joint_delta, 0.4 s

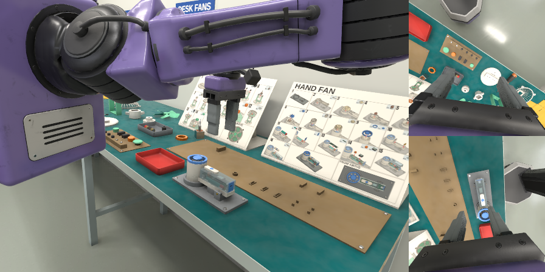R joints 150 78 38 132 69 106 128, 373 -291 171, 1 0 -100, -93 38 0, 50. L joints 151 40 39 89 -13 -109 63, 510 280 329, 0 0 -100, 0 100 0, 94. Torso joints 697. Base. Camera -196 -498 342, 87 38 -31, 42 -90 6

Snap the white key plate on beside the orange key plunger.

R501498501497502503497500 B500500500
